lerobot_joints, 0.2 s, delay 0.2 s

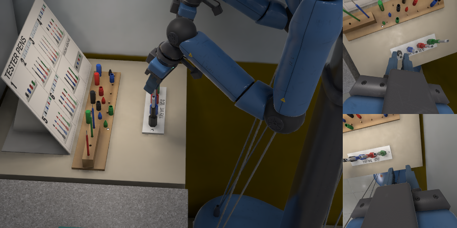R joints 5 -19 138 1 -103 -5, 351 -234 1042, 27 0 -96, 0 -100 0, 30. L joints -34 -4 119 -1 -93 5, 412 -4 1018, 32 -19 -93, -48 -87 1, 16. Torso joints 828. Base. Camera 362 1169 1943, -1 -75 -66, -100 -3 5
{"right_j1.pos": 5.1, "right_j2.pos": -19.0, "right_j3.pos": 137.8, "right_j4.pos": 1.5, "right_j5.pos": -103.4, "right_j6.pos": -4.7, "right_grip.pos": 31, "left_j1.pos": -34.3, "left_j2.pos": -4.1, "left_j3.pos": 118.6, "left_j4.pos": -1.4, "left_j5.pos": -92.7, "left_j6.pos": 5.1, "left_grip.pos": 17, "t1.pos": 828.0, "forward.pos": 0.0, "left.pos": 0.0, "turn_left.pos": 0.0}

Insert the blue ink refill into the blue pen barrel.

{"right_j1.pos": 5.1, "right_j2.pos": -19.0, "right_j3.pos": 137.7, "right_j4.pos": 1.5, "right_j5.pos": -103.4, "right_j6.pos": -4.7, "right_grip.pos": 31, "left_j1.pos": -25.9, "left_j2.pos": 4.0, "left_j3.pos": 110.1, "left_j4.pos": -1.2, "left_j5.pos": -92.4, "left_j6.pos": 3.6, "left_grip.pos": 17, "t1.pos": 828.0, "forward.pos": 0.1, "left.pos": 0.0, "turn_left.pos": 0.0}
